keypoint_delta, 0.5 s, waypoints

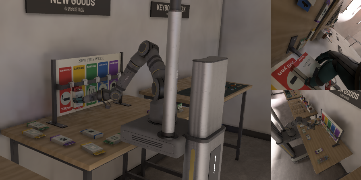R -305 469 1756, -79 16 59, -59 1 -80, 52, tips 12 6 105, 18 71 105, 3 71 105. Base. Camera 622, 1 22 97, 100 -3 0

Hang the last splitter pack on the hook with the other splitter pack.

R500500500503500504497500496t500497500i500503500m500503500 B500500500
